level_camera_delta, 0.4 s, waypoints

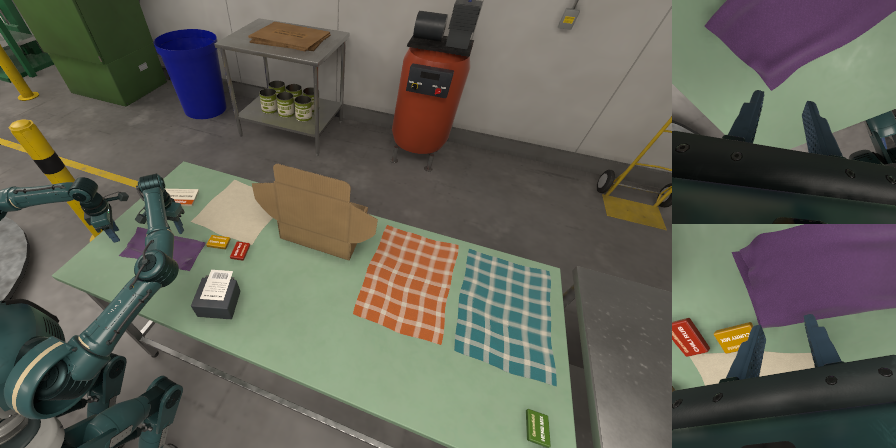R -564 905 794, -1 100 1, -98 -1 18, 44. L -764 910 771, -1 100 1, 45 1 -89, 44. Base. Camera 1857, 2 74 68, 100 -2 0

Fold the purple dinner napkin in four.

R481511528500500499500 L519514492508453493500 B500500500
